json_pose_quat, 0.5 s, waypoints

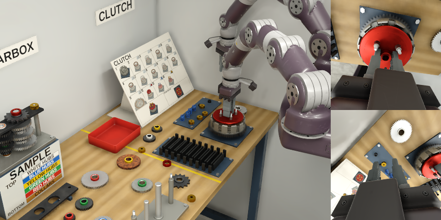R 477 -415 180, 0 0 -100, -79 61 0, 30. L 393 -214 98, 0 0 -100, -15 -99 0, 25. Base. Camera -35 1343 1019, 36 -79 -50, -91 -41 0
{"right": {"position": [0.477, -0.415, 0.180], "rotation": [0.002, -0.441, 0.898, 0.002], "gripper": 0.030}, "left": {"position": [0.393, -0.214, 0.098], "rotation": [0.001, 0.997, -0.073, -0.001], "gripper": 0.025}, "base": [0.000, 0.000, 0.000]}

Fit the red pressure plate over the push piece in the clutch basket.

{"right": {"position": [0.477, -0.414, 0.180], "rotation": [0.002, -0.444, 0.896, 0.001]}, "left": {"position": [0.393, -0.214, 0.090], "rotation": [0.001, 0.997, -0.077, 0.000], "gripper": 0.000}, "base": [0.001, 0.000, 0.000]}
